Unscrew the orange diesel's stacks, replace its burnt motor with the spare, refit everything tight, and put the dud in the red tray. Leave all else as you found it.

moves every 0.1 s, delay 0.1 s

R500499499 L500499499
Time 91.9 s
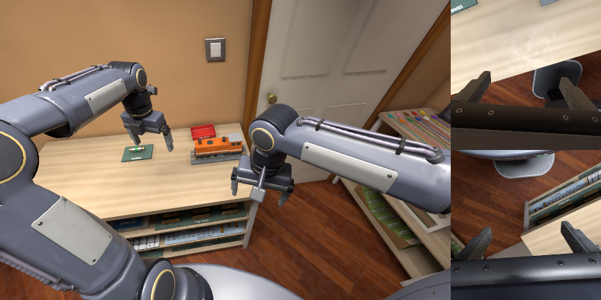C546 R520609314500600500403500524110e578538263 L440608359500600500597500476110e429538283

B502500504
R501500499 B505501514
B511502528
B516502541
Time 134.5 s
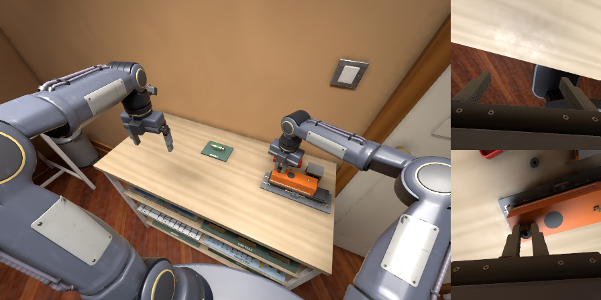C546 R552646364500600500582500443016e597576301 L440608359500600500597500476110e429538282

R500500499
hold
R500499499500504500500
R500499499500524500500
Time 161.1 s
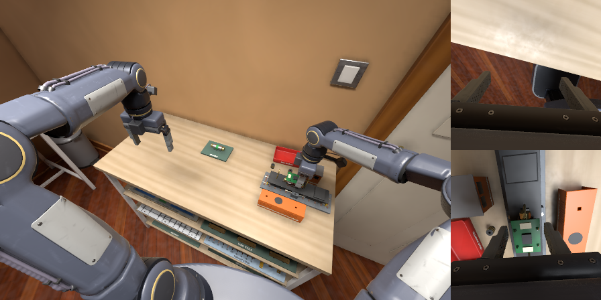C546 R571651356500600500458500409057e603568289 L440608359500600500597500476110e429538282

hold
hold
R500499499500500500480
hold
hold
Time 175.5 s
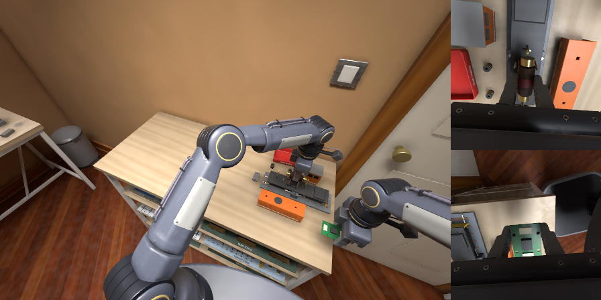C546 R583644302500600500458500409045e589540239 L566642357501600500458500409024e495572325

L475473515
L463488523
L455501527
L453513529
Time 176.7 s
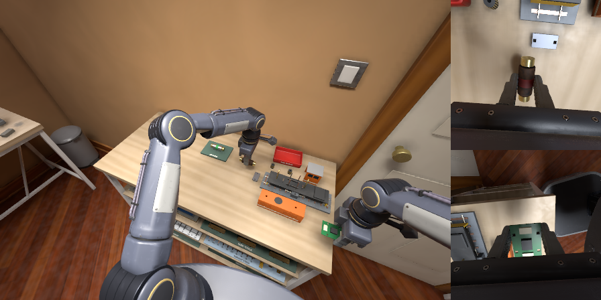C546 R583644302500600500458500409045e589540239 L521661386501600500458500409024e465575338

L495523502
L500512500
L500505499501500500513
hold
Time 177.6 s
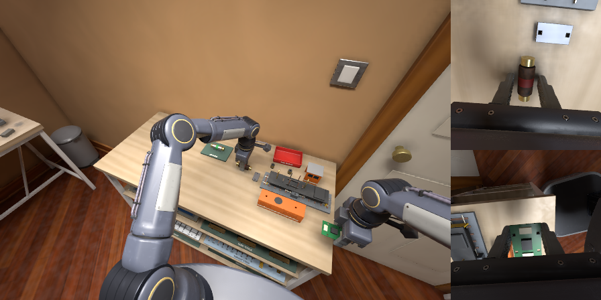C546 R583644302500600500458500409045e589540239 L520668387500600500458500409037e465578340

L498476501
L490469508
L480471517
L470480526500499500500
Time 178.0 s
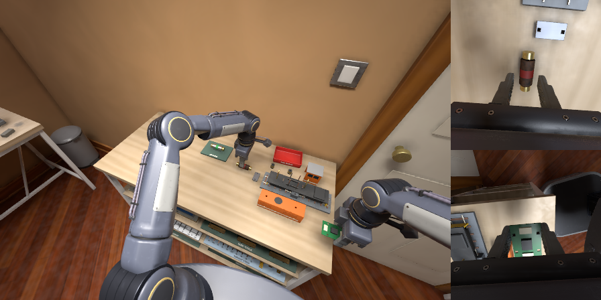C546 R583644302500600500458500409045e589540239 L517659390500600500458500409037e462574338

L464489532
L460497535
L460501535500499500500
L462505533
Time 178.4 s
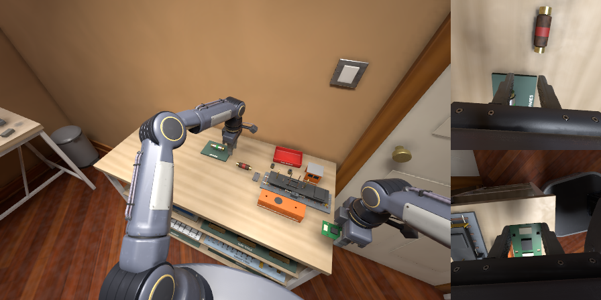C546 R583644302500600500458500409045e589540239 L502655403500600500459500409037e457579341

L466507530
L474508523
L483507514
L492504506
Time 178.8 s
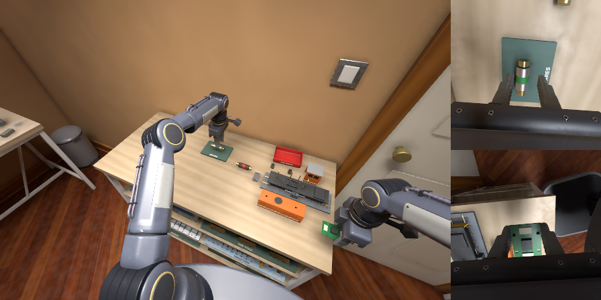C546 R583644302500600500458500409045e590540238 L489658415501600500459500409037e457587345

hold
hold
hold
hold
hold
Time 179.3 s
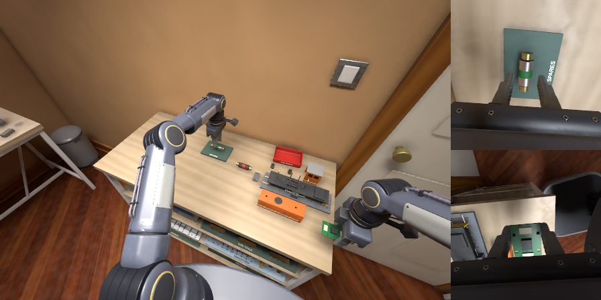C546 R583644302500600500458500409045e589540238 L488659416500600500459500409037e456588345

L501499499
hold
L500499499
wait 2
L500507499
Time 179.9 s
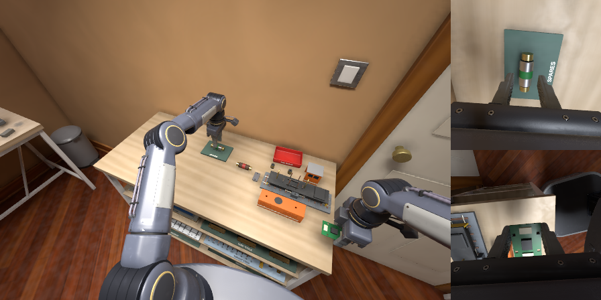C546 R583644302500600500458500409045e589540238 L488659416500600500459500409037e457588345

L500515499
L500518498
L500514499
L500507499
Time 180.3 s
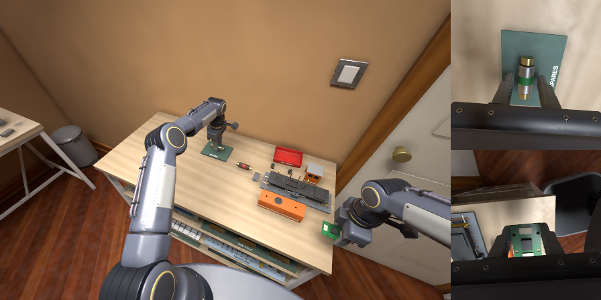C546 R583644302500600500458500409045e589540238 L489666416500600500459500409037e457590346

hold
hold
L499499499500500500463
hold
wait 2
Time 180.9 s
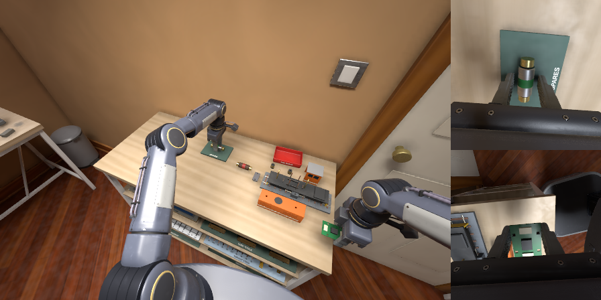C546 R583644302500600500458500409045e589540238 L488666416500600500459500409035e457591346

L500499499
hold
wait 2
L500489499
L503478497
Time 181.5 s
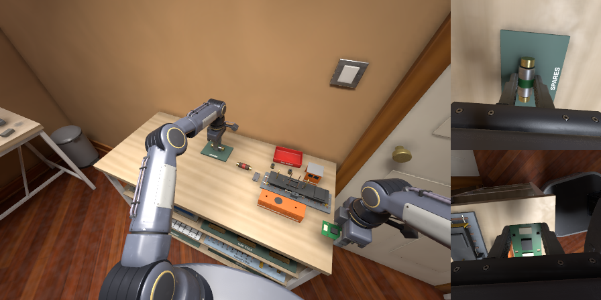C546 R583644302500600500458500409045e589540238 L488666416500600500459500409024e457590346

L513470490
L524469481e504480492
L533472474e506478491
L537477470e510479490
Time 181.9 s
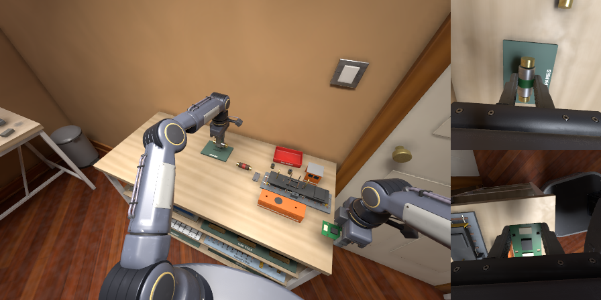C546 R583644302500600500458500409045e589540238 L495654411500600500459500409024e458581342

L541480467e513480490
L540483468
L540484469
L541486468
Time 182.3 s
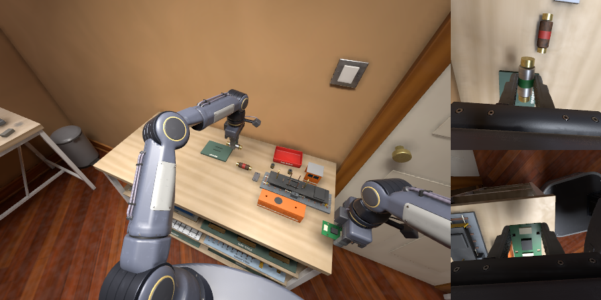C546 R583644302500600500458500409045e589540239 L513647398500600500459500409024e464573338

L541487468
L542488466500501500500
L542489467
L542490467
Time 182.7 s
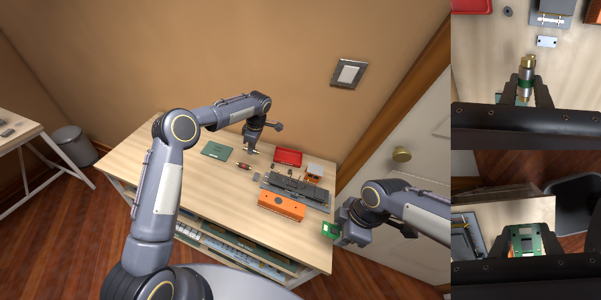C546 R583644302500600500458500409045e589540239 L530642384500600500459500409024e473569334

L542492467
L542493467
L542495467
L542498467
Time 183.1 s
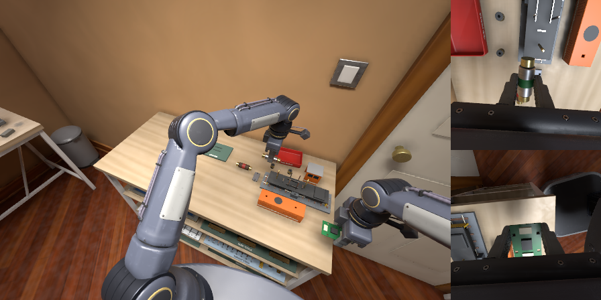C546 R583644302500600500458500409045e589540239 L549639371500600500459500409024e484569329

L539502469
L533506473
L523509481
L512511489
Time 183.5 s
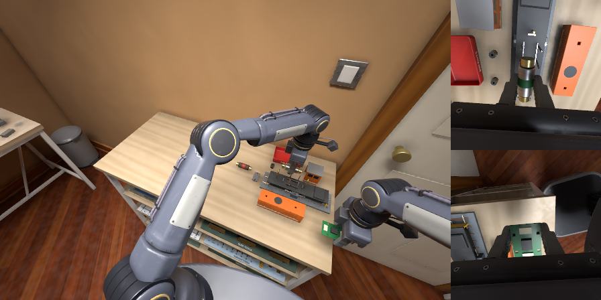C546 R583645302500600500458500409045e589540239 L565641359500600500459500409024e495572325

L504507496
hold
hold
L499499499500501500500
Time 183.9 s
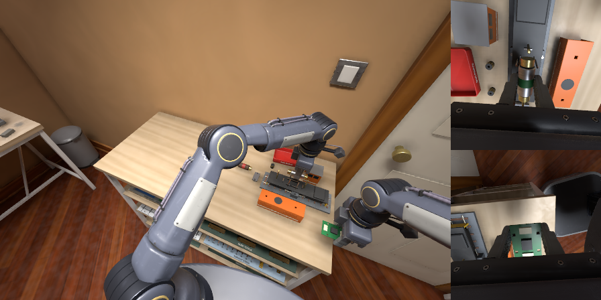C546 R583645302500600500458500409045e589540239 L567643357500600500459500409024e496573325

hold
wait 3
L498499499
L497499500
hold
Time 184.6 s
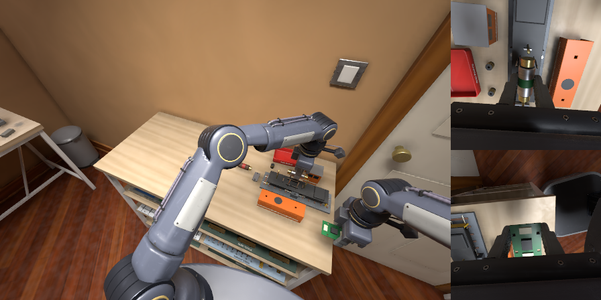C546 R583645302500600500458500409045e589540239 L567644357500600500458500409024e496572325

hold
hold
L499506499
L499515499e500508506
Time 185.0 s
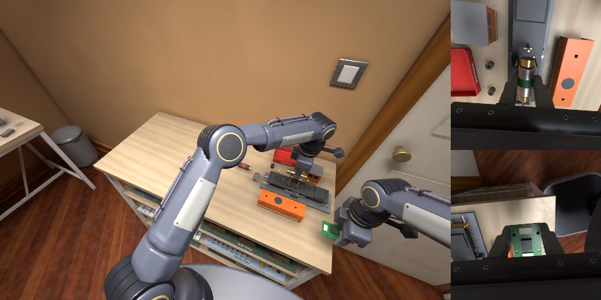C546 R583644302500600500458500409045e589540239 L567644357500600500458500409024e496573325

L498522499
L499523499
L499520499
L499517499
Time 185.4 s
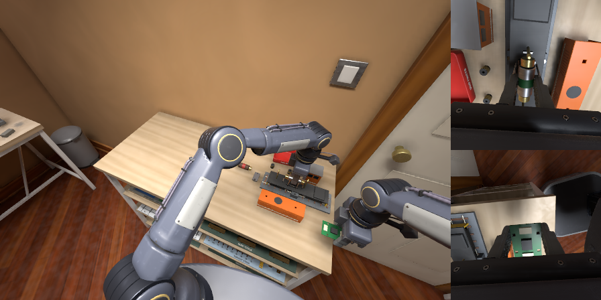C546 R583645302500600500458500409045e589540239 L566654357500600500458500409024e496577328

L499511500
L499508500
L499506500
L499508500
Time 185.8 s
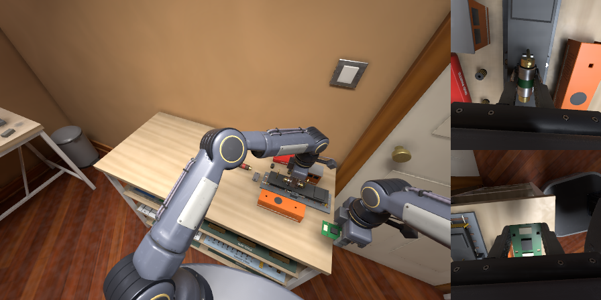C546 R583645302500600500458500409045e590540239 L567657358500600500458500409024e497578329

hold
hold
L499503500
L499498499
L499497499
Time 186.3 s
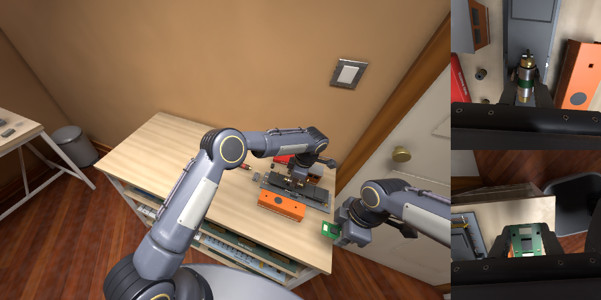C546 R583645302500600500458500409045e590540239 L567657357500600500458500409024e497578328

hold
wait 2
L499497499500500500513
hold
hold
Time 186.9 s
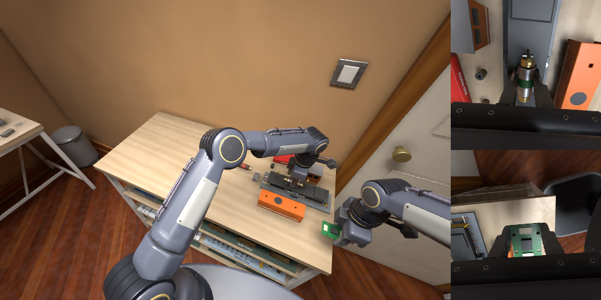C546 R583645302500600500458500409045e589540239 L566657357500600500458500409024e496577328

hold
hold
L498500500
hold
